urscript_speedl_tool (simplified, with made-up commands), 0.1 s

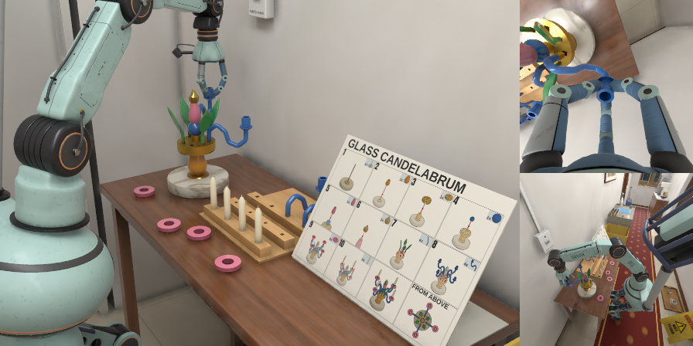R -153 421 1678, -1 100 -4, 41 4 91, 18, tips 0 -18 146, 14 8 146, -14 8 146. Base. Camera 669, 0 38 93, 100 1 0

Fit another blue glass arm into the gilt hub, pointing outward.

speedl(in_tool([-0.005, 0.014, 0.039, 0.00, 0.00, 0.00]), a=5)
rq_move(249)
set_thumb([0.000, 0.000, 0.000])
set_index([0.000, 0.000, 0.000])
set_middle([0.000, 0.000, 0.000])
set_base([0.000, 0.000, 0.00])
